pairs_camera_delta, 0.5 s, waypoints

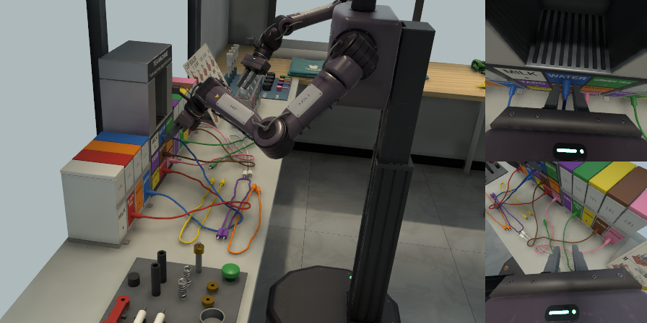R -1 -296 1998, -54 84 -8, -66 -36 66, 24. L -243 -84 1704, -67 62 40, 15 -42 89, 24. Base. Camera 1620, 5 -90 -44

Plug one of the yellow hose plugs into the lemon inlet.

R: position x=+0 y=+0 z=+0 | L: position x=+76 y=-54 z=-35 rotation rx=-0.6 ry=+12.4 rz=+6.3 | base forward=+0 left=+0 turn_left=+0.0
